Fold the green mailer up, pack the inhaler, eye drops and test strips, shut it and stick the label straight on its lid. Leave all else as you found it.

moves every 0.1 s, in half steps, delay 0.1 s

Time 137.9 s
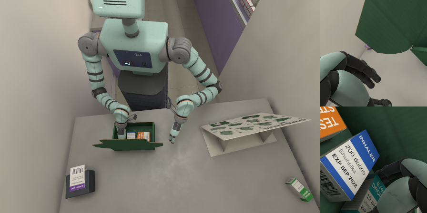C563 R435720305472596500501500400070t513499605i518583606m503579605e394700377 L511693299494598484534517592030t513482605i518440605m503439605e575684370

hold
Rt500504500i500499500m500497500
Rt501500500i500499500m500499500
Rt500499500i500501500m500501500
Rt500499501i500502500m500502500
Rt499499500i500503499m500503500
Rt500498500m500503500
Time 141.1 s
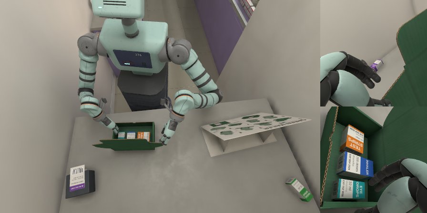C563 R426696314486599495583509445039t513515605i518567606m503567606e377693373 L497664292459590488513519597030t513482605i518440605m503439605e570676351

R490512501505420485500t500499500i500499500m500499500e494488487 L439430481510490533500
R493522498504434489500t500509498i500493499m500498499e503490485 L434438488510492531500
R497516500500462494500t500501500i500496500m500498500 L437458494509494526500
R498502501499488498500t500509498i500493499m500496499 L446480499507496520500
R500496503500498500500t500498500i500501500m500499500 L470490502502498511500
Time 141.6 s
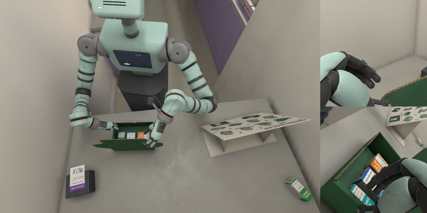C563 R425700313500600495600500499028t513520604i518560605m503561605e374690371 L479649288436576492501511599030t513482605i518440605m503439605e558670336

hold
Rt500496501
L501498502
L498498501
hold
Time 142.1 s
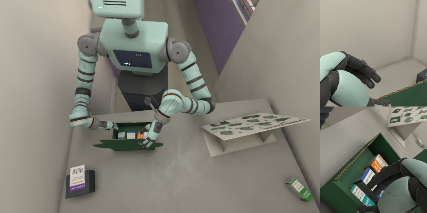C563 R425700313500600495600500500030t513518604i518561605m503560605e374690371 L477649288433574492500510599030t513482605i518440605m503439605e555671335

R500510503t500505500i500495500m500496500 L493506504t500495500i500505500m500505500
R500530500500498500500 L480520504498500501500
R502544499t500505500i500495500m500495500 L471532506496498501500t500494500i500506500m500505500e471538512
R502548499500498500500t500504500i500495500m500495500 L470536505494498500500t500495500i500506500m500505500
R500536500t500504500i500495500m500495500 L475526505t500495500i500506500m500505500
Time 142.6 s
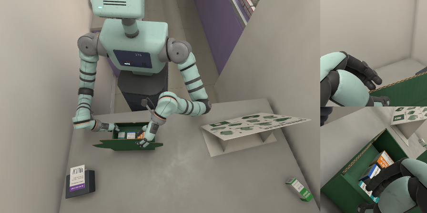C563 R425708313500600495600500501020t513523604i518556605m503556605e377693373 L472654288433574490499512599019t513477605i518445606m503444605e552676336

Rt500504500i500495500m500495500 L488510505t500495500i500506500m500505500
R500500503t500504500i500495500m500495500 Lt500495500i500506500m500505500
Rt500504500i500495500m500495500 Lt500495500i500506500m500505500
Rt500504500i500495500m500495500 Lt500495500i499506500m500506500
Rt500504500i500499500m501500500 Lt500494500i499505500m500506500
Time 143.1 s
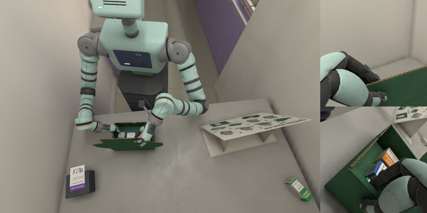C563 R425712313500600495600500501008t513528605i518549606m503549605e379695375 L470657288433574490499513599004t513470605i518454606m503452606e549679338

Rt500507498i500495498m501498499 Lt500494499m500505499
Rt502520492i499487494m501494497 Lt501487495i499510496m500503498
Rt504531483i498479489m500488494 L500500506484500500500t503475487i498519491m501507495
Rt504532482i498478488m500488494 L499500514456500501500t505466479i498525486m501510493
Rt504532482i498477488m500487493 L500502524439500500500t504468480
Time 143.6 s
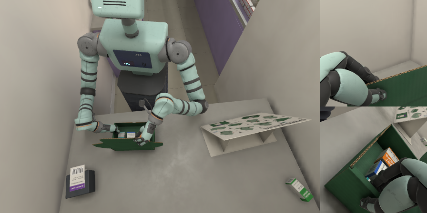C563 R425712313500600495600500501004t513531604i518547605m503548605e379695375 L470657289433571479499528596000t514466604i518456606m504457604e549684342

L500504531432498500500t503468481i497526486m500510495
L498508538431498499500i497527485
Rm504488494 L499516545433500499500m500509495
L501524547436500499500
L499532545439500500500e499544616
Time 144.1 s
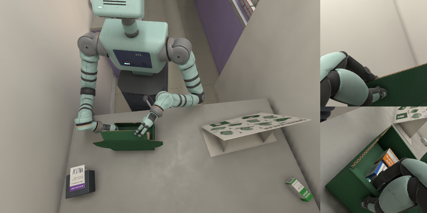C563 R425711313500600495600500501004t513531604i517547605m504548605e379695375 L470660298434546441499578562000t515465604i518455606m502458604e553699368

L498538538443500498500
L498544528446500499500
L499550517452500499500
L498554510456500498500t502470482m503511494
L498554501461500497500
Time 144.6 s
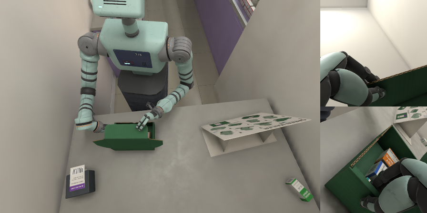C563 R425711313500600495600500501004t513531604i518547605m506548605e379695374 L469668305434516427499598522000t513464604i518456606m501455605e540708395

L499550496466500497500m503514493
L500538494477500498500
L502522496492500499500i497524486m503517491
R500496500
hold
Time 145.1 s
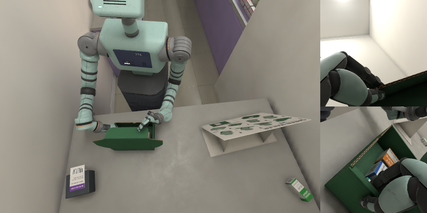C563 R425712313500600495600500501004t514532604i518547605m506548605e379695374 L469676304433498425499600498000t510465604i518457606m504451607e520709403

L503506497504498499500
hold
hold
R500498500t502517493i499488495m499493497 L504502499509498498500t504483493i498513494m501510495e520500502
Rt500499500i500499500m500499500 L504496499514498498500t501500500i500501500m500501500
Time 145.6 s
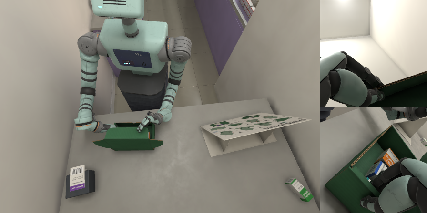C563 R425712313500600495600500501004t514531604i518547605m506548605e379695374 L469675304434499425499600499000t510465604i518457606m503451607e521710403

Ri500501500m500501500 L504488499520500499500t500501500i500499500m500499500e540500497
R500496500t500499500i500502500m501502500 L502478499526500499500t499501500i499499500m500498500e552500490
R500486500t500499500i500502500m500502500 L500470497531500500500t499502499i499499499m500498499
R498470501500502500500t500498500i500502500m500503500e495492491 L500462494537500500500t500502500i500495501m500497500
R495444497502518493500t500492500i500508500m500508500e487486490 L502460490540500500500t501509500i500488499m500493500
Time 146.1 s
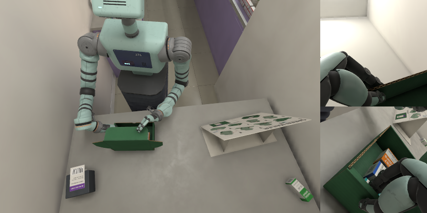C563 R424709312500600495600500500010t514528604i518551606m506551606e378694373 L469670303433518428500597524004t510469604i518455606m503448606e538709396

R489424491507536486500t499489500i500510500m499510500e477482491 L508462488541500502500t502515500i500480497m500489499
R479430481512554480500t499491500m498508500e480490501 L531472500534500503500t502512500i500480496m500492499
R468442475513568473500e488504513 L556480507526504506500i500490498
R466448476514572470500e493510519 L564490482532504510500i500499501
R467450480515574471500e496510520 L562502452542502509500i500504502m501500500
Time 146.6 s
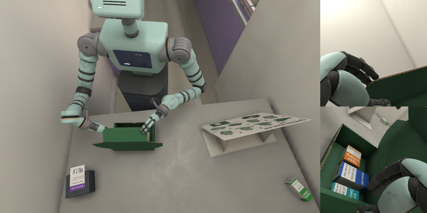C563 R419693308517599500588485455030t513518604i518560606m504560606e374692374 L478664302430536438497585552032t512481604i518435604m503439606e559700383

R467448480518574472500e496506517 L561504445551496507500
R467448480518572472500e493502511 L562502455556488504500
R469446476519572473500e493496498 L559500473558482497500i500501500
R471448469522570473500e494488484 L554500486560478493500
R472452461522566473500e496482474 L546502495563478494500
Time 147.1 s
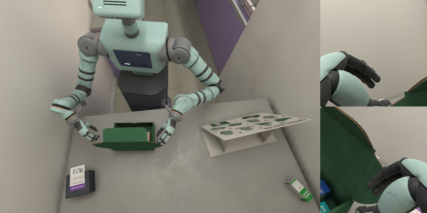C563 R411678301542591496533481407031t513518604i518561606m504561606e372693377 L494666290434561456488549586031t512482604i518439606m504439606e578680369

R475458458523564475500e501478470 L537506500563480494500
R485474461522560476500e509484471 L520514502559482492500
R494488466519552479500e516492476 L504520502550484494500
R500496482511532488500 L500514503529492497500
R502496496 L500502503509498498500
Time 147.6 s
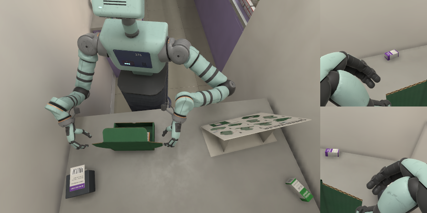C563 R407671289557581486476500403031t513518604i518561606m504561606e373688369 L501671290443580483473501596031t512482604i518439605m504439606e582662354

L500496503502500499500
hold
L500498503
R501502502t500503500i500495500m500496500 L496502501t501498501i500503500m500504500
R510516502t500506500i500493500m500494500 L485516497500502500500t501496501i500506500m500506500
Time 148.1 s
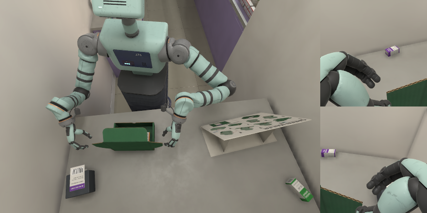C563 R408671289556581486475500403030t513518604i518560606m504560606e373688369 L501671291443581484473500596030t512482604i518440605m504440606e581662354

R520530502500502497500i500493500 L474532494m500506500
R524538500500504497500t500505500i500493499m500494499 L467538492500504500500t500494500i500506500m500506500
R521536500500504500500t500504500i500493499m500494499 L469536492t500494500i500506500m500506500
R514522501t500504500i500494500m499494500 L482520497t500494500i500506500m500506500
Rt500504500i500495500 Lt500494500i500506500m500506500
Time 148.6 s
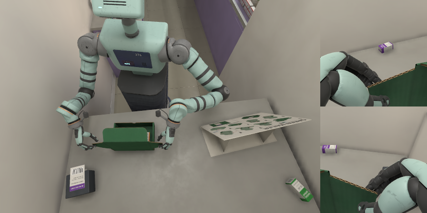C563 R413680289557581485473501404014t513525605i518550605m504552605e378693372 L494680288443581486475500597015t513475605i518448606m504448606e576669352

Rt500505500i500495500m500495500 Lt500494500i500506500m500506500
Rt500505500i500494500m500494500 L500498503t500494499i500506499m500506499
Rt500505500m500494500 Lt500494499i500506499m500506499
Rt500505500m500500499 Lt500498499i500503500m500502499
Rt500503499i500497499m500498499 Lt500494498i500503499m500503498
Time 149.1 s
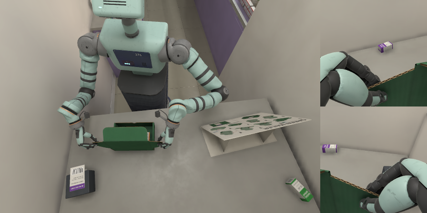C563 R413680289557581485473500404002t513530605i518543606m503546606e378693373 L494680288443581486475500597001t513469605i518456605m504454606e575669352

R500498503499502498500t500507497i499495498m500497498 Lt501490497i499504498m500504498
R500498506499510498500t501510496i499493497m501495498 L498496504498490501500t501488496i499505497m500504498
R499498511499518496500i499493497m501495498 L499496508498480504500
R500498518497524490500t501511496 L500498513496476511500i500505498m500505497
R501498523493526485500m500495498 L497500518493476516500m500506497
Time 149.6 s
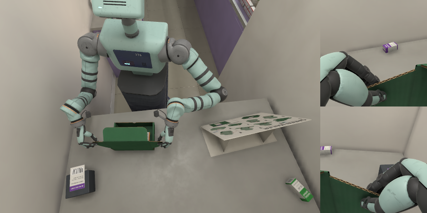C563 R413681290558578476462500408000t513532604i518542605m504546606e381696376 L494681289442578477464500593000t512468604i517457605m504454606e574673353

R504500526489526478500 L495502525488474520500
R508504530485526473500t502510497 L493504532487472524500
R514506535482528473500e529536570 L486506536484472527500
R521508537481528472500e513528573 L477508538482474528500e453576559
R530510535481528474500e511522572 L469510537481472527500e425590569
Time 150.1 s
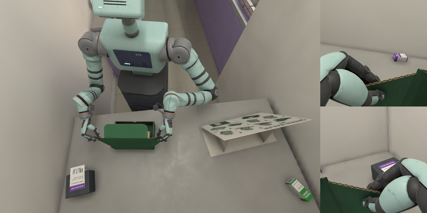C563 R415681297564561453441500419000t511534604i518543606m503546606e387704389 L492681295435561455443501582000t511466604i518456605m503453606e569685362

R536512533480532477500t504507497i499490496m500494497e523520567 L465512536481468524500t504492498i499508497e399594579
R542514530480536480500i499491497e542518561 L456514532480464520500e377584584
R549516527483538483500t502509497m500497499e555516555 L452516530482460516500e370566582
R546518526484534487500e553510547 L455516528485464513500t500490496i500508497m500502499e388542572
R539518524487528490500e538506538 L461518525488472510500e417522560
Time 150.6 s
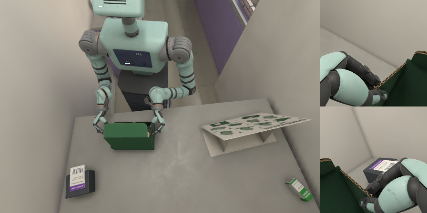C563 R424684305552539424417500444001t514531604i518545606m503544605e395709406 L484684304447539425419501558001t514468605i517454606m503455605e542707383

R527520522489516493500e509502529 L473522523491484508500e458510544
R515526521493506495500e489500530 L483526523494494505500
R508538525495500497500e481498540 L491536526495500504500t499491497m501507498
R506548526495498497500e478496548 L492548528495504504500e526496543
R505556525497494497500 L494556526497506503500e523494551
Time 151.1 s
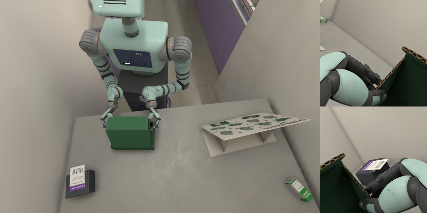C563 R427692313542528414410499456003t513530604i518547607m503545606e397709420 L481692312456528415411500546003t513468604i519451607m503453607e534709399

R504558520500492497500 L497558521498508501500e520492548
R502550514502492499500e488494532 L496550514501510502500e515492542
R501534507503492500500i499487495m500497498e491494523 L499536508503510500500e507494533
R498514501 L503514503t502490497i497513495e503494521
R495498497 L503500497e500498513
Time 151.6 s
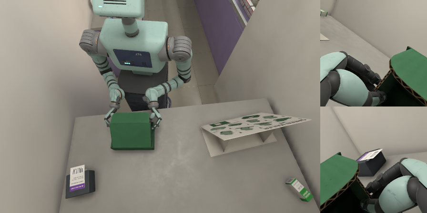C563 R426702317546526415412499452003t512530604i520547607m503545605e394708428 L482701316452526416413501550004t512468604i519452606m504452607e537707410

L500496497
R502498499
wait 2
Rt503510497m501498500 Lt501493498i500509497m500505497
Rt503508498 L498502501t500497499i500503499m500502499
Rt503507498i497489496m500499500 Lt500501500i500499500m500499500
Lt500501500i499499500m500498500
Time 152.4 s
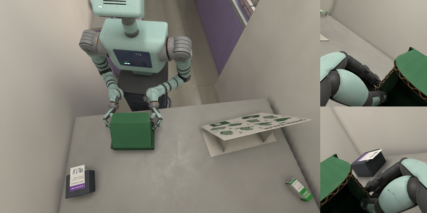C563 R425701317546527415412500452003t513531604i520546607m504545606e393708428 L482701316452527416413500550004t513469604i518452606m504453606e537707411

Rt503506499i497490497 Lt500502500i499498500m500498500
Lt500502500i500498500m500497500
Rt503505499i498490497 Lt500506500i500494499m500493500
Ri498491497 Lt500511500i500488498m500488499
Rt502506498 Lt500516500i500482497m500486499
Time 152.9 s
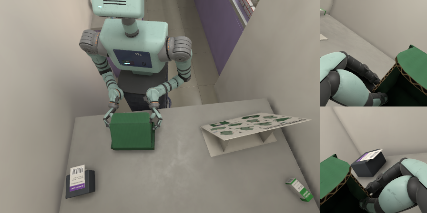C563 R426701317546527415412500452003t513530605i519546607m503545605e393708428 L482701316451527417414500551011t513472604i517448606m504448607e537707410

Lt500519500i500483499m500485499
Lt500519500i501484500m500483499
Rt500506498 Lt500519500i501486501m500482500
Li500489501
Lt500507500
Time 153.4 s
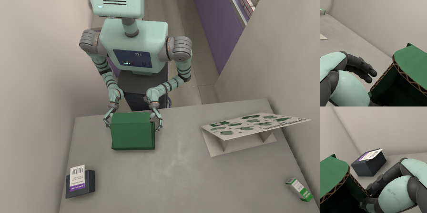C563 R426701316546527416412500452003t514530604i518545606m503545605e393708428 L482701316451527417414500551060t512497605i518424605m503425605e537707410

R501500502500498500500 Li500498500
hold
hold
L501496504
L503496510
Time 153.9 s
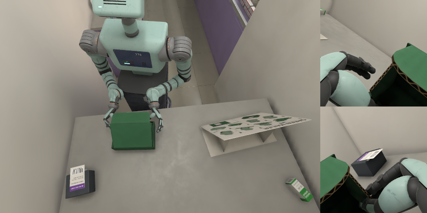C563 R426701317547527416413500451003t514530604i517545606m503545605e393708428 L482701316451527417414500551074t512504605i518418605m503418606e537707411

L509496526e503492534
L517492541e503484558
L535482544e510476570
L550474528499502498500e515472566
L553466476499508493500e518492508
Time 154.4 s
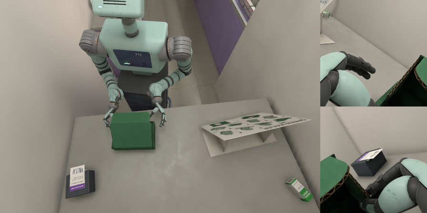C563 R426701317547527416413500451003t514530604i517544606m503545605e393708428 L489698324450528418415500552074t512504605i518418605m503418606e540702425

Rt500506499m501498499 L542462422501514486500e527516433
Rt500505499i500494498 L523466388501518483500e531526379
R500500497 L505470377502520480500e533518354
Rm499500500 L484466382506526476500e531504342
Ri499495498 L465456401511534472500e526486343
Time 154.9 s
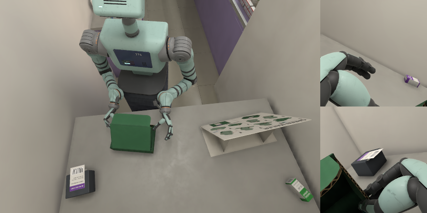C563 R426701316547527416413500451004t513527605i518544606m504544605e393708428 L494691300442537427425511565074t512505605i518418605m503418606e546706403

L444446440515540471500e514476356
Rt500508498i499494498m500499500 L425442483519542470500e493472375
L415446520519542470500e470476394
L410450543521542472500e446482412
Rt501508498 L411458555521540472500e422486424
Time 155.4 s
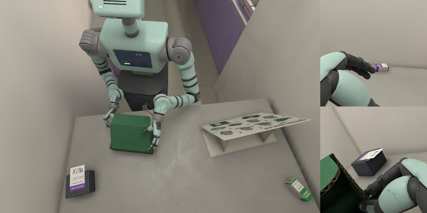C563 R426701316547527416413500451004t513527605i518544606m503543605e393708428 L476678293434563459458515590073t512504605i518418605m503418606e547700366

L411466565521538472500e405488439
L415482573518534469500e405486450
L420500576515530466500e420480458
L435526569511524467500e458476460
L450544556507518471500e484480472
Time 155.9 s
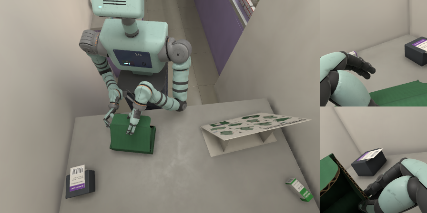C563 R426701316547527416413500451004t513527605i518544606m503543605e393708428 L451676314451587492495506600073t512504605i518418605m503418606e522695348

L476534531503510482500e492492488
L493510511e499498498
hold
hold
hold
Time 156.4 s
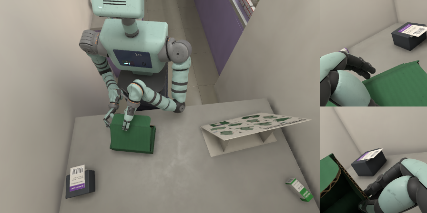C563 R426701316547527416413500451004t513527605i518544606m503543605e393708428 L448681318458590495499505600073t512504605i518418605m503418606e521694346

hold
L503500500t500500499
hold
hold
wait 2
L501494492
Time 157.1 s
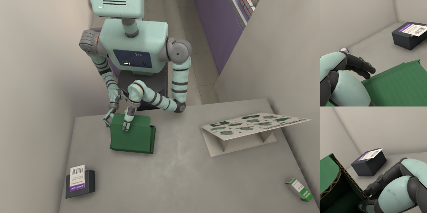C563 R426701316547527416413500451004t513527605i518544606m503543605e393708428 L448681318458590495499505600074t513504604i518418605m503418606e521694346

L500492482t500500501
L497502487503504500500
L496514498507508499500
L495528507510512499500
L491536511513516500500t500499500
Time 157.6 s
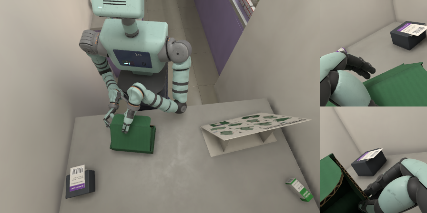C563 R426701316547527416413500451004t513527605i518544606m503543605e393708428 L448683315458591499502502600074t513505605i518418605m503418606e523692345

L494524508508512501500
Li500501500m499502500
Lt500496501i500504501m499505501
Rt504509498
hold
